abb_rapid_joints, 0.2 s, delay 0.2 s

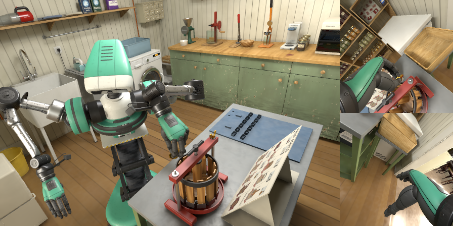R joints 32 127 -52 141 -129 12 -129, 366 -344 34, 0 -1 -100, 97 26 0, 96, tips 15 -12 123, 21 105 125, 4 106 125, -12 107 122, -28 104 102. L joints 125 31 -80 84 71 -98 62, 613 122 337, 0 1 -100, -97 -25 0, 2, tips 15 -39 123, 23 -53 124, 6 -57 124, -10 -43 56, -22 -42 51. Torso joints 156. Base. Camera 1123 -41 808, -82 27 -50, 36 93 -10
T_ROB_R: MoveAbsJ [31.8,127.0,-52.1,141.4,-129.0,11.6,-129.1], vmax, fine, tool0;
T_ROB_R: g_MoveTo 96.0;
T_ROB_R: Set_thumb [15.1,-12.3,123.0];
T_ROB_R: Set_index [21.3,104.5,124.6];
T_ROB_R: Set_middle [4.2,106.0,125.3];
T_ROB_R: Set_ring [-12.5,107.1,121.5];
T_ROB_R: Set_little [-28.1,104.4,102.2];
T_ROB_L: MoveAbsJ [124.7,30.9,-79.8,83.8,71.3,-97.8,62.4], vmax, fine, tool0;
T_ROB_L: g_MoveTo 1.5;
T_ROB_L: Set_thumb [15.4,-38.6,123.2];
T_ROB_L: Set_index [22.7,-53.3,123.8];
T_ROB_L: Set_middle [5.5,-57.0,124.4];
T_ROB_L: Set_ring [-9.7,-42.9,55.9];
T_ROB_L: Set_little [-21.8,-41.5,51.2];
Set_torso [155.7];
Set_base [0.0,0.0,0.0];

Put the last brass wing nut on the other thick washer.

T_ROB_R: MoveAbsJ [31.9,127.0,-52.1,141.6,-129.1,11.8,-129.0], vmax, fine, tool0;
T_ROB_R: Set_thumb [14.9,-12.0,123.1];
T_ROB_R: Set_index [21.4,105.3,124.6];
T_ROB_R: Set_middle [3.7,105.6,125.5];
T_ROB_R: Set_ring [-12.6,106.7,121.6];
T_ROB_R: Set_little [-28.2,104.3,102.2];
T_ROB_L: MoveAbsJ [124.7,31.0,-79.8,84.0,71.3,-97.7,62.4], vmax, fine, tool0;
T_ROB_L: g_MoveTo 0.0;
T_ROB_L: Set_thumb [16.4,-49.3,119.1];
T_ROB_L: Set_index [22.0,-49.6,122.3];
T_ROB_L: Set_middle [5.4,-51.4,121.7];
T_ROB_L: Set_ring [-9.8,-43.2,55.7];
T_ROB_L: Set_little [-21.3,-41.1,51.8];
Set_base [0.2,-0.5,0.0];
